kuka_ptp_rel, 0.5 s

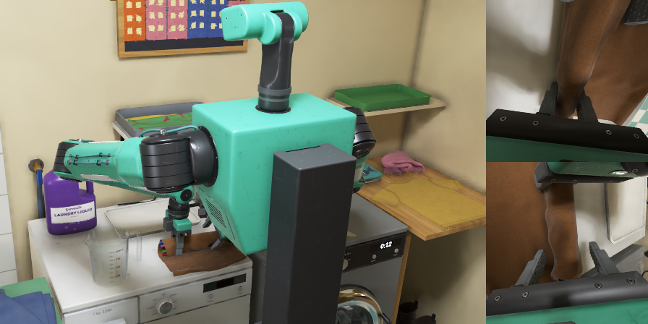R joints 43 35 -89 117 8 -75 -1, 479 -70 50, 58 13 -80, 81 -1 59, 71. L joints 73 18 -113 94 69 -66 -8, 500 41 16, 1 4 -100, -100 3 -1, 28. Torso joints 802. Base. Camera -1005 691 991, 80 -47 -38, -49 -87 5

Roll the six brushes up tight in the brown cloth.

R: PTP_REL {A1 4.44, A2 -1.23, A3 4.27, A4 -5.24, A5 25.23, A6 -0.10, A7 -8.11}
R: GRIP(73.7)
L: GRIP(26.6)
